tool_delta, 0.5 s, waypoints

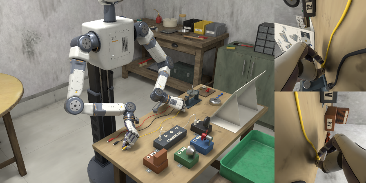R -79 922 1139, -50 63 -59, 72 -7 -69, 0, tips 14 36 124, 16 57 126, 7 44 68, -10 40 60, -21 40 54. L 293 922 1523, 57 63 53, -72 7 69, 0, tips 12 -38 124, 19 -58 126, 6 -44 69, -10 -40 61, -21 -39 55. Base. Camera 937, -1 46 89, 100 2 0

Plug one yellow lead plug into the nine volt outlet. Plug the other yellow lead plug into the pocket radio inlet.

R453518465505529525501t502509498i501491497m500500495r499501497l500501497 L474486434495533474501t505491497i499510496m500500494r500499496l500499498 B500500500
